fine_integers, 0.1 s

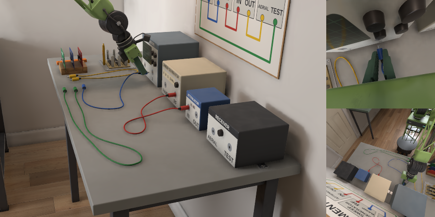R 1086 230 841, 48 8 -87, 16 -99 0, 12. Base. Camera 885 -1241 1344, 17 90 -40, 98 -18 2
108581,23020,84053,-29857,-2435,-7834,1243,0,0,0

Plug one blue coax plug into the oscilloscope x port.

109060,22836,84054,-29845,-2432,-7792,0,-1,1,-1
